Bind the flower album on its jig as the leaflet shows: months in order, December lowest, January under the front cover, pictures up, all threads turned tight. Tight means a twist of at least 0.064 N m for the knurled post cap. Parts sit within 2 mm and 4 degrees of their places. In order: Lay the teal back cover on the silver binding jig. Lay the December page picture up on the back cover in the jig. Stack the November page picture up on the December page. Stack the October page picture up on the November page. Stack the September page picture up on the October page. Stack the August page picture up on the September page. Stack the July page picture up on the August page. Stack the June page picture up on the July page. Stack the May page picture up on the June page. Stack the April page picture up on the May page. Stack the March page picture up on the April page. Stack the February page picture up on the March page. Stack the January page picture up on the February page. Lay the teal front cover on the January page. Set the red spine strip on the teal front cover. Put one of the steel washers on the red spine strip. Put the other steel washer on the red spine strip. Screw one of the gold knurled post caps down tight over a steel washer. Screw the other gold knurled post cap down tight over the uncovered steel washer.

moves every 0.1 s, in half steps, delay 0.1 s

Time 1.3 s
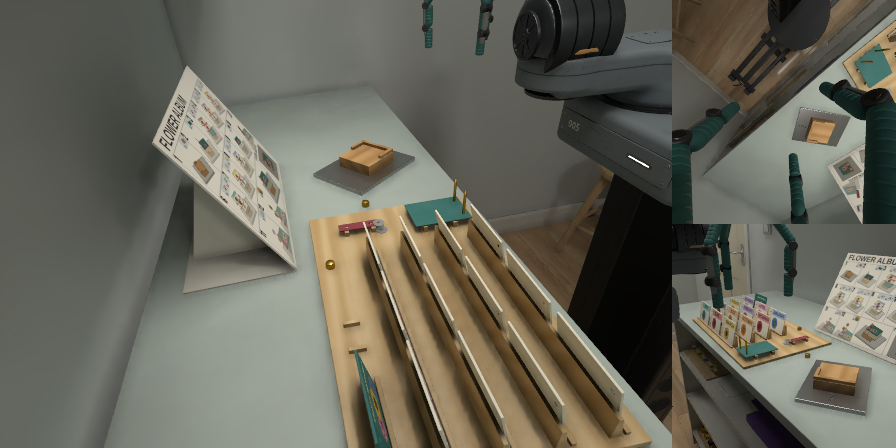C536 R564558475500600500516500401128e571467417

R500536500e500536500
R500532500e500536498
R500522500e501534496
hold
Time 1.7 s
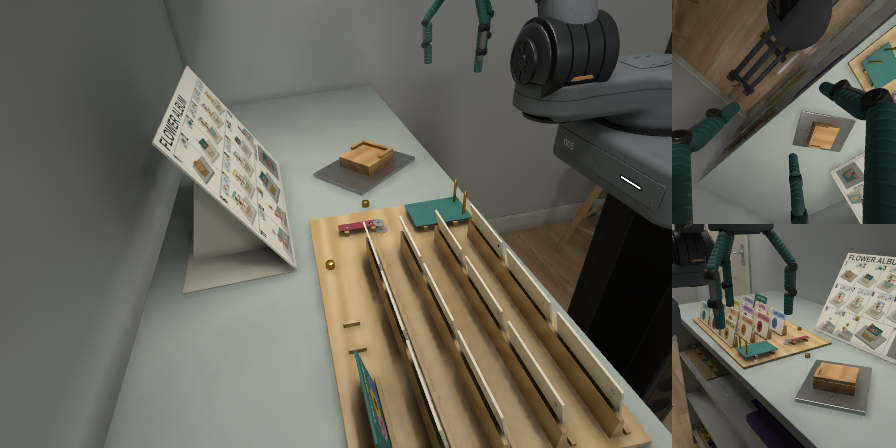C536 R564566475500600500516500401128e571477417

hold
hold
hold
hold
R496508482500512500492
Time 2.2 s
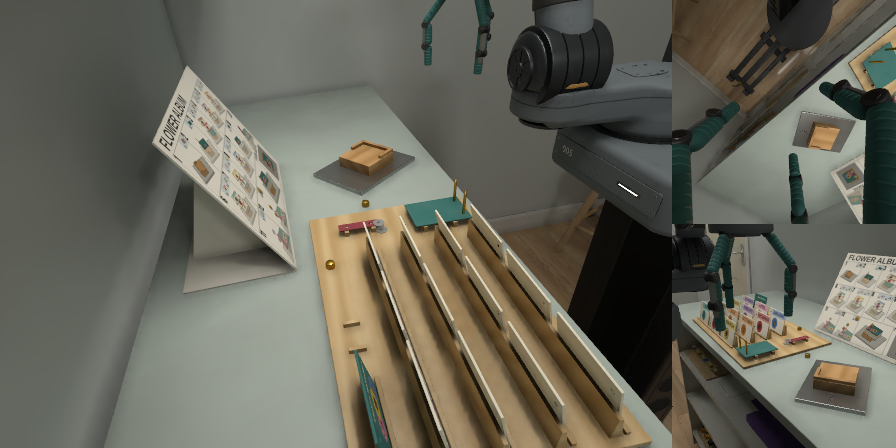C536 R564566474500600500516500401128e571477417

R491516463500526500480
R487522447500536500500
R484524438500542500474
R483526436500544500500
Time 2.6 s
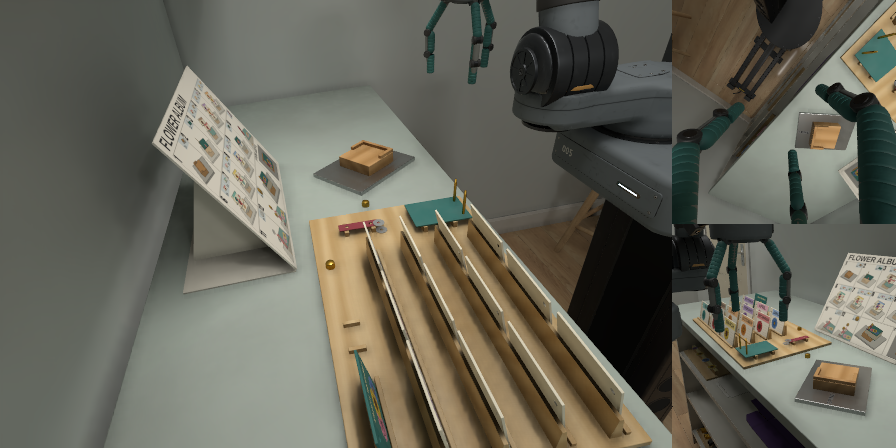C536 R561570466500600500494500400109e571476408

R485526435500546500479
R485526435500546500500
R485526435500546500482
R483526436498544500500
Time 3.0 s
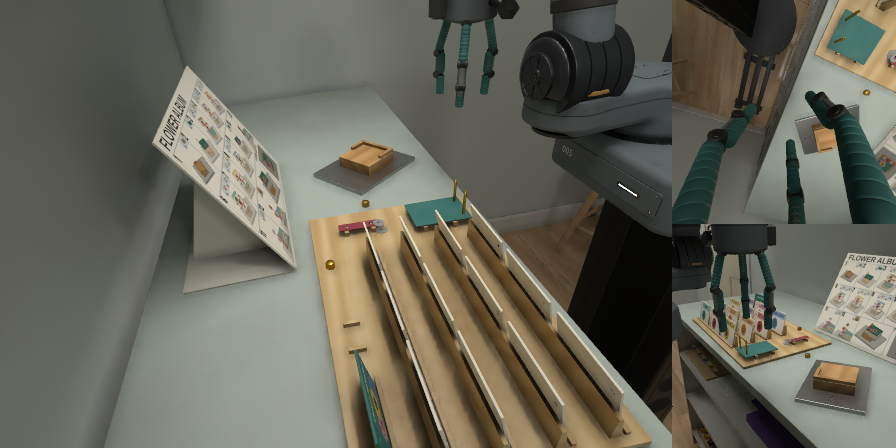C536 R558575454500600501465500406084e572476400

R483526436498544500479
R483524436500546500500
R483524436500546500482
R483526436498546500500
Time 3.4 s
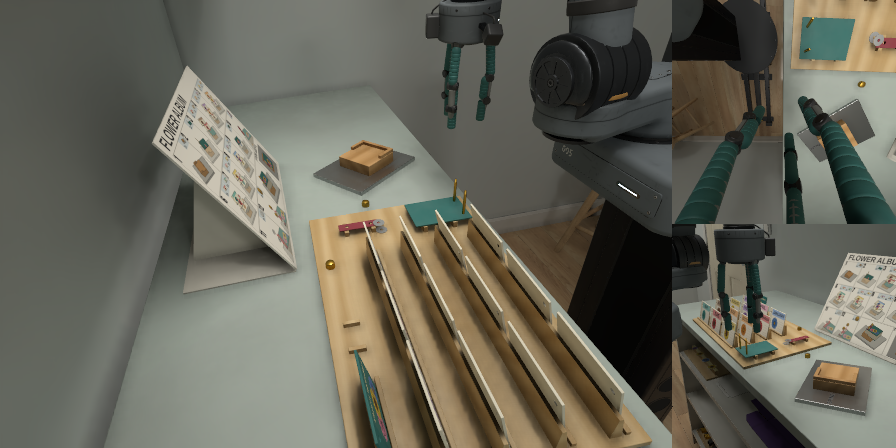C536 R554580439500600501435500424060e573475391

R486526437498546500479
R486526437500544500500
R483526436500544500486
R486524441500542500500
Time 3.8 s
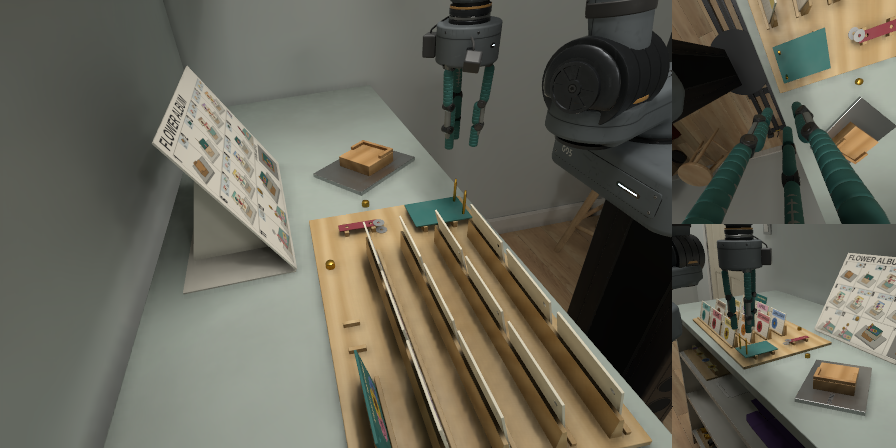C536 R550587424500600500411501454034e575475384

R487524451498534502500
R492522473498520502500
R497520492
R500514500
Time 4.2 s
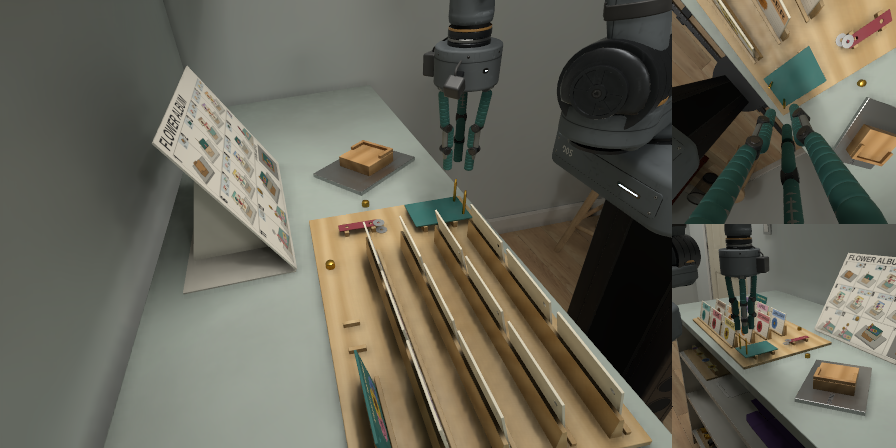C536 R548591415500600500404500473026e575475382

R500504500
hold
hold
hold
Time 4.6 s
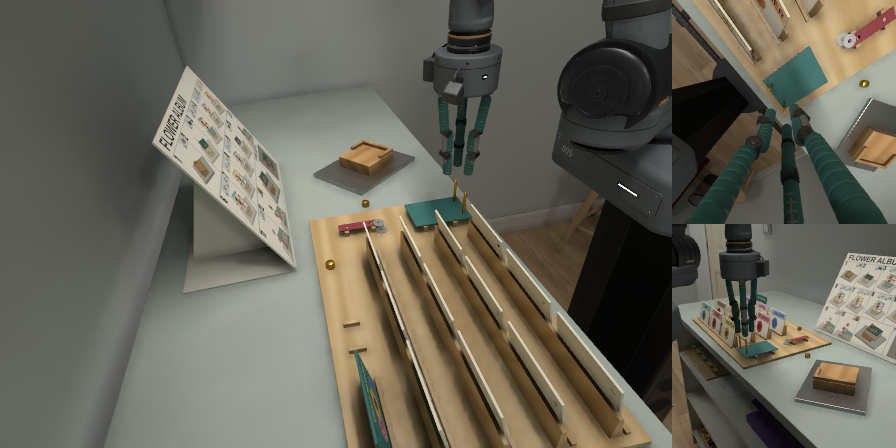C536 R548593415500600500404500473026e574475383

hold
hold
R498516498
R497534496500502500496
R498544498
